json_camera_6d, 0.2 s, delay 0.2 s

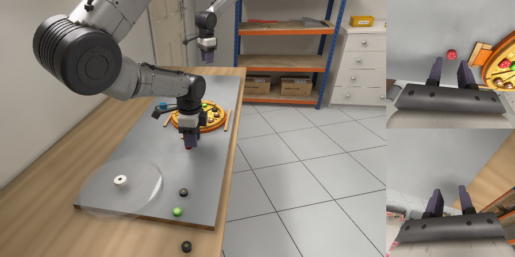R 68 -333 1183, 7 84 54, -41 -47 78, 35. L -2 32 764, 6 84 55, 22 -55 81, 34. Base. Camera 495, -6 -84 -54
{"right": {"position": [0.068, -0.333, 1.183], "rotation": [-0.910, 0.273, -0.311, -0.409, -0.472, 0.781], "gripper": 0.035}, "left": {"position": [-0.002, 0.032, 0.764], "rotation": [-0.973, -0.071, 0.218, 0.221, -0.545, 0.808], "gripper": 0.034}, "base": [0.000, 0.000, 0.000]}

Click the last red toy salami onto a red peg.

{"right": {"position": [0.068, -0.332, 1.184], "rotation": [-0.910, 0.273, -0.311, -0.409, -0.471, 0.782], "gripper": 0.035}, "left": {"position": [-0.003, 0.040, 0.769], "rotation": [-0.973, -0.071, 0.218, 0.220, -0.545, 0.809], "gripper": 0.034}, "base": [0.000, 0.000, 0.000]}
